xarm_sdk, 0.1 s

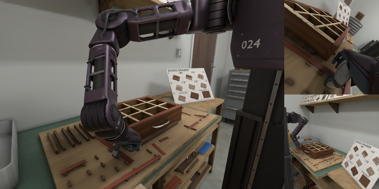R 355 -207 39, 7 -16 -98, -91 -41 0, 18, tips 14 18 90, 14 60 92, 5 37 62, -8 33 56, -17 33 50. Base. Camera 449 142 322, -39 -89 -25, -92 40 0
arm.set_servo_cartesian([355.0, -207.4, 38.7, -179.9, -10.1, -65.9])
arm.set_gripper_position(186)
arm.move_thumb(14.0, 18.4, 90.5)
arm.move_index(14.5, 60.4, 92.0)
arm.move_middle(5.1, 36.8, 62.5)
arm.move_ring(-8.0, 33.4, 56.0)
arm.move_little(-17.5, 32.9, 50.1)
base.move(0.0, 0.0, 0.0)

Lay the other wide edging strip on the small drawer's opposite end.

arm.set_servo_cartesian([353.7, -206.9, 25.7, -179.9, -10.1, -65.9])
arm.set_gripper_position(184)
arm.move_thumb(14.1, 18.2, 90.5)
arm.move_index(14.5, 60.4, 91.9)
arm.move_middle(5.2, 37.0, 62.0)
arm.move_ring(-8.0, 33.8, 55.3)
arm.move_little(-17.3, 32.9, 50.2)
base.move(0.1, 0.0, 0.0)
